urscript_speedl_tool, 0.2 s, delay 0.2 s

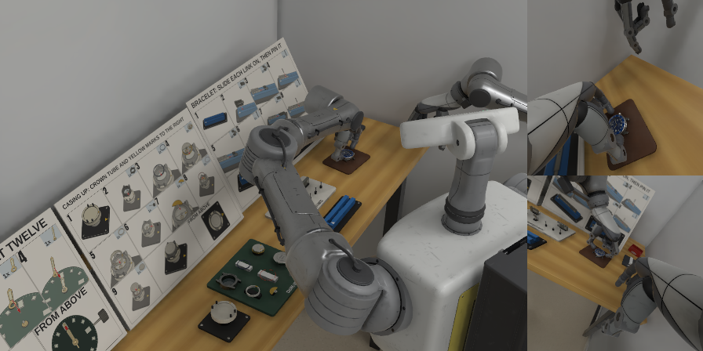R 419 1049 1597, -8 99 -11, -83 -1 56, 49, tips 11 6 134, 16 96 136, 7 47 80, -11 44 71. L 219 1103 1616, 1 100 1, -57 2 -82, 29, tips 15 -20 122, 16 -82 124, 7 -47 80, -11 -43 71. Base. Camera 1120, 0 59 81, 100 0 0

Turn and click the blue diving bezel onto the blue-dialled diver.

speedl(in_tool([0.000, 0.000, 0.000, 0.00, 0.00, 0.00]), a=5) # right
rq_move(134) # right
set_thumb([0.000, 0.000, 0.000]) # right
set_index([0.000, 0.000, 0.000]) # right
set_middle([0.000, 0.000, 0.000]) # right
set_ring([0.000, 0.000, 0.000]) # right
speedl(in_tool([0.000, 0.000, 0.000, 0.00, 0.00, 0.00]), a=5) # left
rq_move(205) # left
set_thumb([0.005, -0.036, 0.000]) # left
set_index([0.005, 0.021, 0.000]) # left
set_middle([0.000, 0.000, 0.000]) # left
set_ring([0.000, 0.000, 0.000]) # left
set_base([0.000, 0.000, 0.00])
